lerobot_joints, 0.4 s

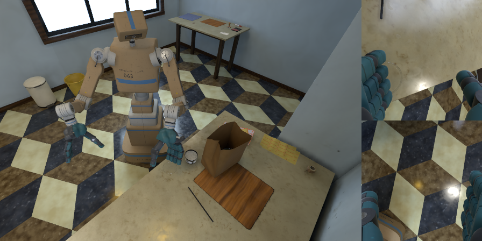R joints 36 26 97 38 -99 84, 647 -251 48, 39 24 -89, 42 -91 -6, 156, tips 0 -96 181, 43 93 184, 14 93 184, -14 93 184, -43 93 184. L joints 47 23 86 -154 86 -33, 765 246 124, 63 -14 -76, 49 -69 54, 125, tips 0 78 181, 43 -72 184, 14 -72 184, -14 -72 184, -43 -72 184. Torso joints 378. Camera 1305 304 972, -71 3 -71, 1 100 3
{"right_j1.pos": 35.5, "right_j2.pos": 26.3, "right_j3.pos": 96.9, "right_j4.pos": 38.3, "right_j5.pos": -99.1, "right_j6.pos": 84.0, "right_grip.pos": 100, "right_thumb_x.pos": 0.0, "right_thumb_y.pos": -95.8, "right_thumb_z.pos": 180.6, "right_index_x.pos": 42.7, "right_index_y.pos": 92.9, "right_index_z.pos": 183.7, "right_middle_x.pos": 14.2, "right_middle_y.pos": 92.9, "right_middle_z.pos": 183.7, "right_ring_x.pos": -14.2, "right_ring_y.pos": 92.9, "right_ring_z.pos": 183.7, "right_little_x.pos": -42.7, "right_little_y.pos": 92.9, "right_little_z.pos": 183.7, "left_j1.pos": 46.7, "left_j2.pos": 22.8, "left_j3.pos": 86.2, "left_j4.pos": -154.1, "left_j5.pos": 86.2, "left_j6.pos": -33.1, "left_grip.pos": 80, "left_thumb_x.pos": 0.0, "left_thumb_y.pos": 78.1, "left_thumb_z.pos": 181.4, "left_index_x.pos": 42.7, "left_index_y.pos": -72.4, "left_index_z.pos": 183.9, "left_middle_x.pos": 14.2, "left_middle_y.pos": -72.4, "left_middle_z.pos": 183.9, "left_ring_x.pos": -14.2, "left_ring_y.pos": -72.4, "left_ring_z.pos": 183.9, "left_little_x.pos": -42.7, "left_little_y.pos": -72.4, "left_little_z.pos": 183.9, "t1.pos": 378.1}

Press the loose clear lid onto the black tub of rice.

{"right_j1.pos": 35.5, "right_j2.pos": 26.3, "right_j3.pos": 96.9, "right_j4.pos": 38.3, "right_j5.pos": -99.1, "right_j6.pos": 84.0, "right_grip.pos": 100, "right_thumb_x.pos": 0.0, "right_thumb_y.pos": -95.8, "right_thumb_z.pos": 180.6, "right_index_x.pos": 42.7, "right_index_y.pos": 92.8, "right_index_z.pos": 183.7, "right_middle_x.pos": 14.2, "right_middle_y.pos": 92.8, "right_middle_z.pos": 183.7, "right_ring_x.pos": -14.2, "right_ring_y.pos": 92.8, "right_ring_z.pos": 183.7, "right_little_x.pos": -42.7, "right_little_y.pos": 92.8, "right_little_z.pos": 183.7, "left_j1.pos": 52.8, "left_j2.pos": 21.4, "left_j3.pos": 78.8, "left_j4.pos": -158.5, "left_j5.pos": 96.6, "left_j6.pos": -23.1, "left_grip.pos": 69, "left_thumb_x.pos": 0.0, "left_thumb_y.pos": 69.2, "left_thumb_z.pos": 180.3, "left_index_x.pos": 42.7, "left_index_y.pos": -63.1, "left_index_z.pos": 183.9, "left_middle_x.pos": 14.2, "left_middle_y.pos": -63.1, "left_middle_z.pos": 183.9, "left_ring_x.pos": -14.2, "left_ring_y.pos": -63.1, "left_ring_z.pos": 183.9, "left_little_x.pos": -42.7, "left_little_y.pos": -63.1, "left_little_z.pos": 183.9, "t1.pos": 378.1}
